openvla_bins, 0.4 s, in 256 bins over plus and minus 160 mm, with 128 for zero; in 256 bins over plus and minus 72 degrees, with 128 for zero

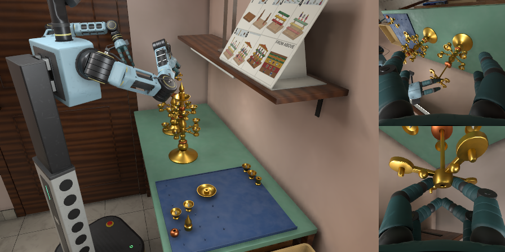R -90 -308 1522, 24 39 89, -94 -15 32, 23, tips 19 -18 131, 19 22 131, -19 5 127, -19 -5 127. L -350 -366 1528, 41 91 -2, -7 5 100, 112, tips 19 66 131, 19 -66 131, -19 -66 131, -19 66 131. Base. Camera 782, -1 -89 -45

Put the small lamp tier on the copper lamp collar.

129 156 142 128 128 128 19 128 128 128 128 128 128 128 128 128 128 128 128 128 128 128 128 128 128 255 128 128 128 128 128 128 128 128 128 128 128 128 128 128 128
